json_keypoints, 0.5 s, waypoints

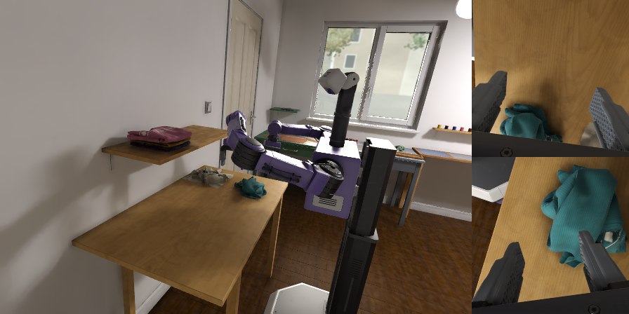R 394 -282 184, -2 33 -94, 87 48 15, 60. L 482 78 252, 0 0 -100, 100 0 0, 90. Base. Camera 73 1133 638, 34 -90 -29, -93 -37 7
{"right": {"points": [396.2, -321.5, 297.0, 359.6, -301.1, 177.7, 428.7, -262.9, 189.8]}, "left": {"points": [482.4, 77.4, 372.0, 537.5, 77.8, 252.0, 427.5, 77.4, 251.9]}, "base": [0.0, 0.0, 0.000]}

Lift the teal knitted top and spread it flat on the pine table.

{"right": {"points": [412.6, -357.6, 226.0, 375.1, -301.5, 120.5, 445.3, -287.6, 127.5]}, "left": {"points": [482.6, 77.4, 371.8, 537.6, 77.9, 251.9, 427.7, 77.5, 251.8]}, "base": [-0.1, 0.0, 0.000]}
